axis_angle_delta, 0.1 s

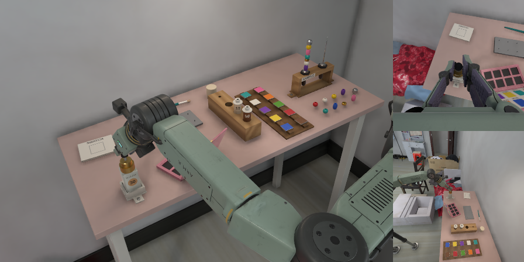R 665 457 159, 67 12 -73, 17 -99 -1, 17. Base. Camera -4 620 728, 68 -38 -63, -53 -85 -7

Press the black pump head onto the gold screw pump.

position: 0.0 0.0 -0.8; gripper: 0.0
base: 0.0 0.0 0.0
